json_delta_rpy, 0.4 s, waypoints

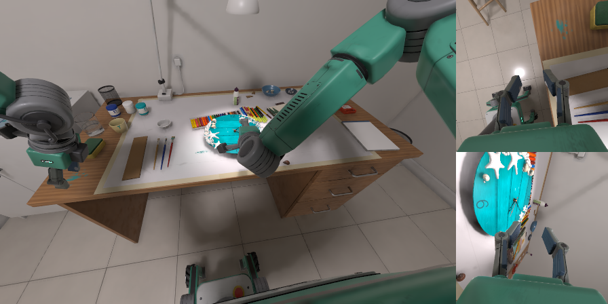R 529 -136 151, 92 -9 -37, 37 -3 93, 42. L 410 365 158, 2 45 -89, 100 -3 0, 42. Base. Head -10 48. Camera 119 -11 497, 66 -12 -74, -17 -99 0

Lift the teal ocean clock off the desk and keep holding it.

{"right": {"position": {"x": 1.0, "y": 0.0, "z": -0.7}, "rotation": {"roll": 0.1, "pitch": 0.1, "yaw": 0.0}}, "left": {"position": {"x": 1.0, "y": 0.0, "z": -0.5}, "rotation": {"roll": 0.1, "pitch": 0.1, "yaw": 0.0}}, "base": {"forward": -39.7, "left": 26.9, "turn_left": -1.1}}
